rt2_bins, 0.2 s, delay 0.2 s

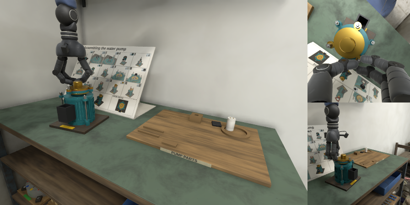R 711 -22 162, 0 0 -100, -35 94 0, 0, tips 0 -12 158, 15 13 161, -15 4 157. Base. Camera 141 -498 303, 93 20 -30, 22 -97 4

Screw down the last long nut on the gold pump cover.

0 128 128 128 128 128 127 252 128 124 129 128 132 129 128 130 128 128 128 128
